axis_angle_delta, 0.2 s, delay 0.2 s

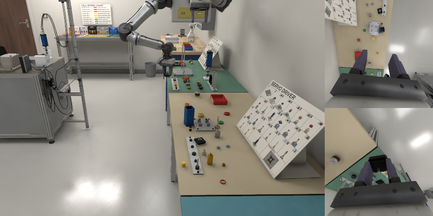R 345 -199 153, 0 0 -100, -50 -87 0, 35. L 712 -76 538, 36 -3 -93, -13 -99 -2, 55. Base. Camera 1959 -351 633, -90 6 -42, 7 100 0

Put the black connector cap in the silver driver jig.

right position: 0.1 0.0 0.0; gripper: 2.4
left position: 0.0 0.0 0.0
base: 8.5 -0.4 5.2
